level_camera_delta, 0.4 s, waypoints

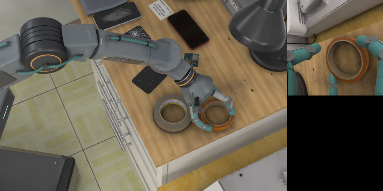R 189 1165 563, 64 71 -30, -64 70 30, 83, tips 0 -39 146, 51 22 147, -50 22 147. Camera 1205, -2 88 47, 100 3 0

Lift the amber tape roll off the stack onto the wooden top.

R500497500500500500546t500467501i512515500m488515500
